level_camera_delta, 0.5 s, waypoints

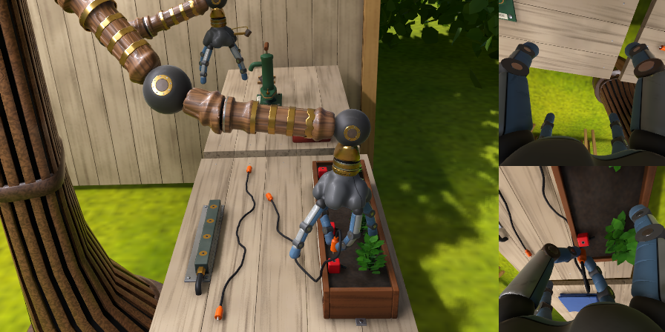R 156 771 1091, -13 99 -9, 51 -1 -86, 11, tips 0 -17 179, 116 0 177, 3 14 177, -116 0 177. L -145 665 2117, 0 100 0, 78 0 -63, 195, tips 0 110 179, 110 0 179, 0 -110 179, -110 0 179. Base. Camera 1731, -3 46 89, 100 6 0

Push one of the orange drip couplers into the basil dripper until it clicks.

R500501501500500500489t500521487i500500500m498474482r499500500 L500500500 B500500500
